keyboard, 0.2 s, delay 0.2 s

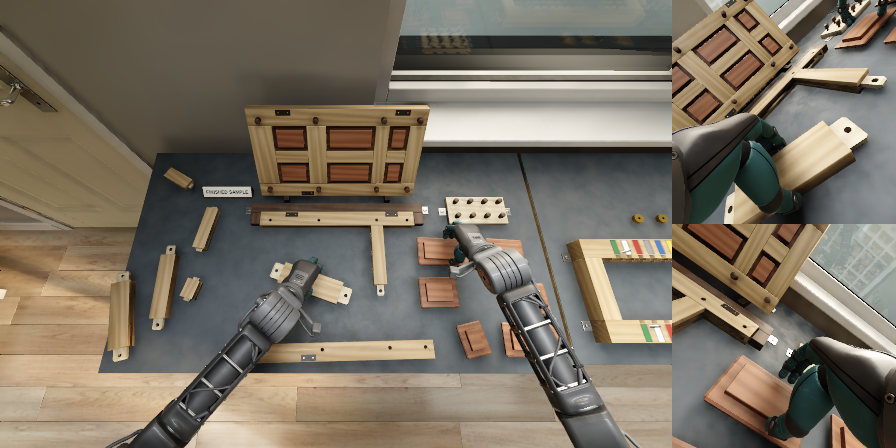R 310 745 220, 0 100 0, 3 0 100, 55, tips 15 12 124, 24 82 125, 6 82 125, -10 40 66. L -68 767 131, -1 100 2, -34 1 -94, 50, tips 15 -14 124, 24 -78 125, 6 -78 125, -10 -40 62. Base. Head 0 69. Camera 786, 0 93 36, 100 0 0

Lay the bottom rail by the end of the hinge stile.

L> r11 x15 ring 0 -1 -2
